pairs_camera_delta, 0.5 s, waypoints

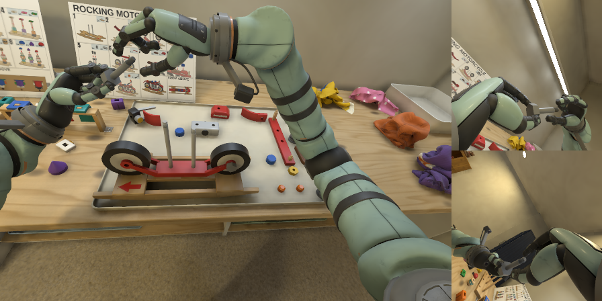R -135 -132 276, -86 31 41, -50 -34 -80, 17, tips 12 18 105, 12 60 106, 5 36 61. L -188 -113 300, 98 -16 -8, 12 90 -41, 10, tips 13 -24 104, 13 -55 105, 6 -38 53. Base. Head -25 31. Camera 454, 13 -67 -73

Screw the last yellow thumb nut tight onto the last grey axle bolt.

R: position x=+77 y=+14 z=+25 rotation rx=+4.1 ry=+7.2 rz=-0.4 grip=+8 thumb thumb_x=+0 thumb_y=-6 thumb_z=+0 index index_x=+0 index_y=+6 index_z=+0 middle middle_x=+0 middle_y=+0 middle_z=+1 | L: position x=+0 y=+0 z=+0 rotation rx=+0.0 ry=+0.3 rz=+0.4 grip=-10 thumb thumb_x=+1 thumb_y=-12 thumb_z=-4 index index_x=+2 index_y=+12 index_z=-4 middle middle_x=+0 middle_y=+0 middle_z=+0 | base forward=+0 left=+0 turn_left=+0.0 | head pan=+0.1 tilt=+0.0
